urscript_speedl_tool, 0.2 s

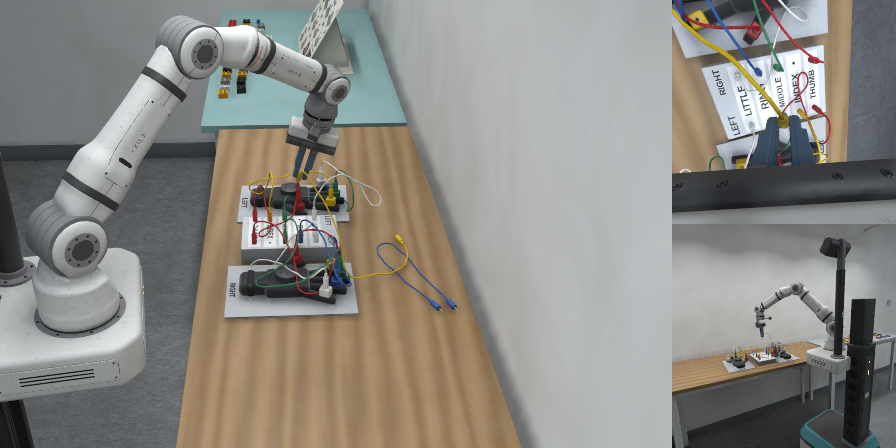R -70 842 1656, -29 96 3, -96 -29 0, 11. Base. Camera 1051, 1 51 86, 100 -1 0

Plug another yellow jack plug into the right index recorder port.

speedl(in_tool([0.060, 0.147, 0.100, 0.44, 1.31, 0.30]), a=5)
rq_move(255)
set_base([0.000, 0.000, 0.00])
